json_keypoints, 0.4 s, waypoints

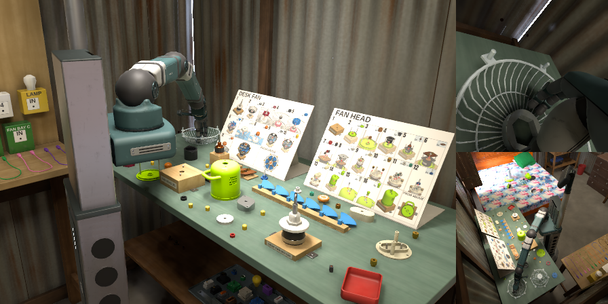R 509 610 17, 1 1 -100, 61 79 1, 68, tips 16 5 125, 21 88 125, 4 88 125. Base. Camera -232 -1138 615, 43 84 -33, 89 -45 0
{"arm": {"points": [508.0, 608.6, 137.1, 482.0, 574.7, 16.7, 535.5, 644.4, 17.6], "thumb": [15.5, 5.5, 124.6], "index": [21.1, 88.3, 125.5], "middle": [4.2, 88.4, 125.3]}, "base": [0.0, 0.0, 0.000]}

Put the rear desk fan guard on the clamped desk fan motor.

{"arm": {"points": [507.8, 608.1, 137.9, 485.6, 579.6, 17.3, 531.9, 640.0, 18.5], "thumb": [15.5, 11.3, 124.5], "index": [21.1, 80.9, 125.5], "middle": [4.2, 81.2, 125.3]}, "base": [0.1, 0.0, 0.000]}
